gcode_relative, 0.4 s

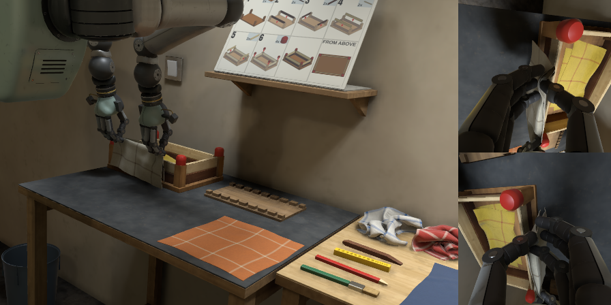R 534 -49 132, 28 -5 -96, -95 15 -28, 3, tips 0 -5 141, 23 10 144, 0 16 145, -23 -5 144. L 550 139 129, 27 -4 -96, 95 -15 27, 1, tips 0 16 143, 23 4 144, 0 -2 146, -23 4 144. Base. Camera -611 -873 480, 86 44 -24, 48 -88 9

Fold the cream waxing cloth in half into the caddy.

T1 G91 G1 X30.6 Y-5.3 Z-4.4 A-0.4 B-1.1 C0.1 S0.0
T2 G91 G1 X30.2 Y-5.1 Z-4.4 A-0.2 B-0.9 C-0.1 S0.0
